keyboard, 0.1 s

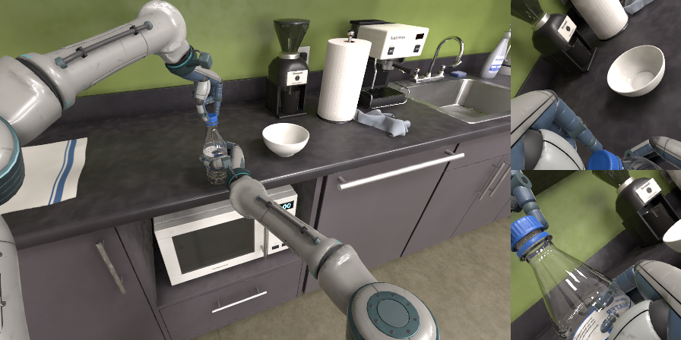R -126 378 620, -85 13 51, 50 -15 86, 33, tips 15 18 121, 21 70 122, 4 63 122, -13 64 119, -27 73 108. L -107 259 601, 0 100 -2, -45 -2 -89, 9, tips 14 -27 122, 15 -67 123, 7 -34 83, -8 -31 75, -17 -31 66. Camera 457, 0 58 82, 100 0 0

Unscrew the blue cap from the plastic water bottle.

R> x15 L> q9 x9 little 1 1 -1
